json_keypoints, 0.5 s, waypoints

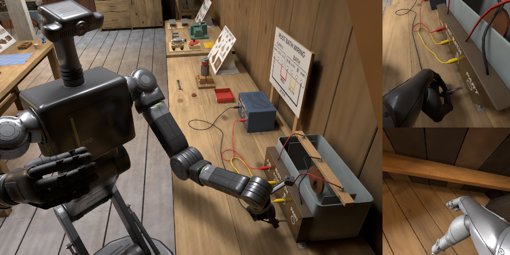R 404 -179 522, 25 96 9, 86 -26 43, 96, tips 15 -12 123, 21 106 124, 4 106 125, -13 107 122, -28 104 102. L 568 293 46, 49 11 -87, 75 -57 35, 2, tips 18 -34 106, 18 -57 108, 6 -45 63, -10 -43 56, -22 -42 51. Base. Camera 831 -324 840, -60 58 -55, 71 70 -3
{"right": {"points": [374.0, -295.1, 511.1, 353.8, -164.1, 497.2, 454.0, -194.7, 546.9], "thumb": [15.0, -12.0, 123.1], "index": [21.1, 105.7, 124.2], "middle": [4.0, 106.3, 125.3], "ring": [-12.5, 106.7, 121.6], "little": [-28.1, 104.4, 102.2]}, "left": {"points": [509.8, 279.3, 149.7, 576.6, 286.7, 49.6, 560.2, 299.2, 42.0], "thumb": [18.1, -33.8, 106.3], "index": [18.5, -56.6, 107.9], "middle": [6.2, -45.0, 62.9], "ring": [-10.0, -43.0, 55.6], "little": [-21.7, -42.4, 50.9]}, "base": [0.0, 0.0, 0.000]}

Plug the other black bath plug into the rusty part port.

{"right": {"points": [373.8, -295.2, 511.2, 353.6, -164.1, 497.3, 453.8, -194.8, 547.1]}, "left": {"points": [517.1, 287.2, 149.4, 582.1, 295.4, 48.4, 567.2, 306.8, 41.6], "thumb": [19.1, -42.8, 102.3], "index": [20.4, -47.3, 102.2], "middle": [6.3, -45.0, 63.0], "ring": [-10.1, -43.1, 55.3], "little": [-21.2, -42.4, 51.2]}, "base": [-0.1, 0.1, 0.000]}
